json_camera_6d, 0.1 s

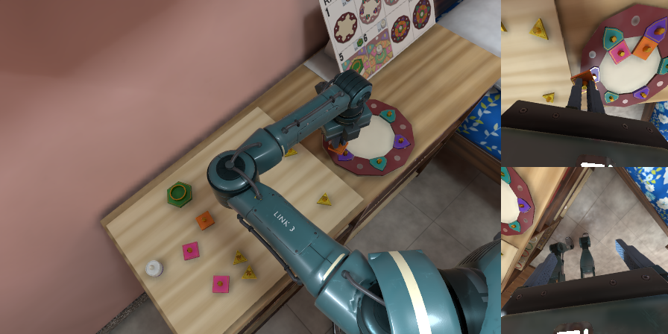R 592 -77 653, 11 44 89, 99 -10 -8, 110. L 226 -65 847, 12 44 89, 93 -35 5, 11. Base. Camera 1668, -11 -44 -89
{"right": {"position": [0.592, -0.077, 0.653], "rotation": [-0.054, -0.895, 0.444, 0.992, -0.098, -0.076], "gripper": 0.110}, "left": {"position": [0.226, -0.065, 0.847], "rotation": [-0.339, -0.827, 0.449, 0.934, -0.354, 0.052], "gripper": 0.011}, "base": [0.000, 0.000, 0.000]}

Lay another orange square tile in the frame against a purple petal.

{"right": {"position": [0.592, -0.077, 0.653], "rotation": [-0.054, -0.895, 0.444, 0.992, -0.097, -0.075], "gripper": 0.110}, "left": {"position": [0.277, -0.081, 0.849], "rotation": [-0.404, -0.799, 0.445, 0.907, -0.414, 0.080], "gripper": 0.008}, "base": [0.000, 0.000, 0.000]}
